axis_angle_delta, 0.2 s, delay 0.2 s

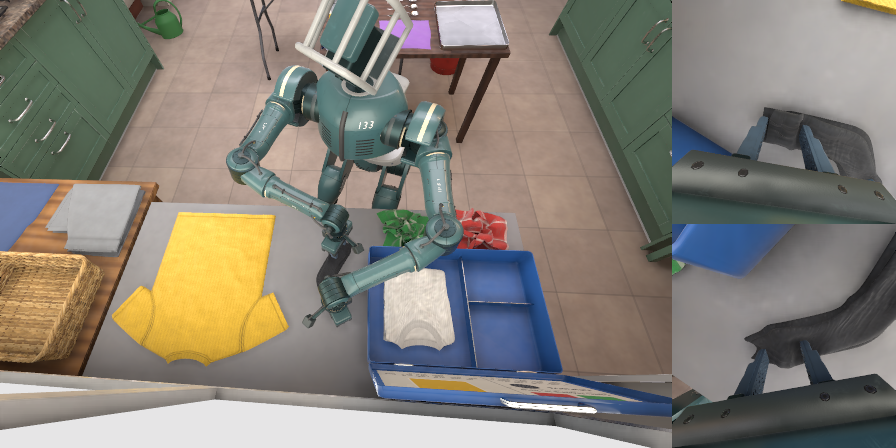R 385 90 804, 0 0 -100, 100 -8 0, 45. L 570 170 806, 0 -1 -100, -62 -79 1, 45. Base. Camera 716 290 1725, -39 -24 -89, -44 90 -5

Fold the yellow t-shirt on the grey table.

right position: -0.2 -0.1 4.6; rotation: 0.01 -0.13 -0.99 1.5
left position: 0.0 0.0 4.7; rotation: 0.06 0.05 1.00 3.6
base: 0.0 0.0 0.0
